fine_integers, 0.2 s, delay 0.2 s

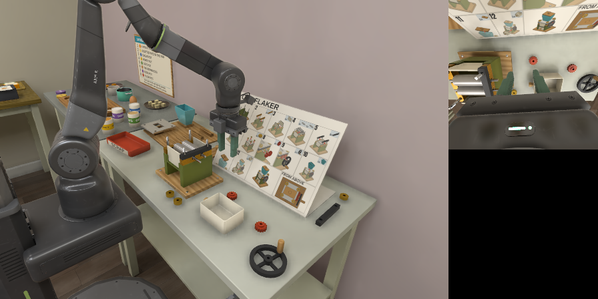R 438 -204 1021, 5 3 -100, 8 -100 -2, 41. Base. Camera -84 -776 1431, 59 66 -47, 76 -66 2
43801,-20397,102051,-31152,-1200,-778,4081,0,0,0

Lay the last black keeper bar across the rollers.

48032,-29842,101083,-30903,-2723,-1891,4081,-11,15,-1
